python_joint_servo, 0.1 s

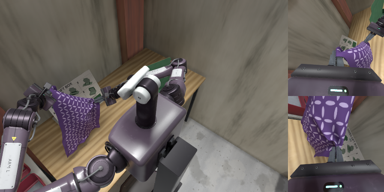R joints 59 66 -78 130 -21 -31 37, 500 -76 1150, 68 51 -53, 72 -30 63, 2. L joints 103 71 -68 122 -54 8 60, 521 130 1419, 63 -62 -47, -71 -21 -67, 2. Torso joints 887. Base. Camera -177 302 2073, 40 -50 -77, -77 -64 1
right.servo_j([1.032, 1.159, -1.358, 2.272, -0.366, -0.533, 0.641])
right.gripper.move(0.002)
left.servo_j([1.790, 1.244, -1.194, 2.134, -0.944, 0.134, 1.040])
left.gripper.move(0.002)
torso.move(0.887)
base.move(0.000, 0.000, 0.000)

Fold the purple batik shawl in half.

right.servo_j([0.991, 1.122, -1.386, 2.236, -0.305, -0.521, 0.562])
right.gripper.move(0.004)
left.servo_j([1.815, 1.180, -1.175, 2.081, -0.968, 0.195, 1.024])
left.gripper.move(0.000)
